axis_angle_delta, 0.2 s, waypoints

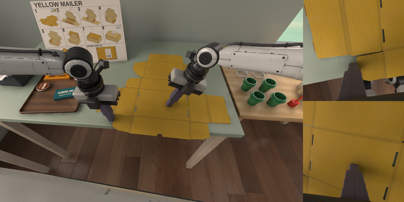R 495 -15 16, -2 35 -94, 7 -94 -35, 0. L 385 209 20, 0 -7 -100, 4 -100 7, 0. Base. Head 8 53. Camera 142 11 482, 60 9 -79, 15 -99 0

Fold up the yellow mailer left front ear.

right position: -0.2 0.0 -0.9; rotation: -0.50 0.86 0.14 0.7; gripper: 0.1
left position: 0.1 -0.4 0.8; rotation: -1.00 -0.06 0.00 12.0; gripper: 0.1
base: 0.0 0.0 0.0
head: -0.1 0.0
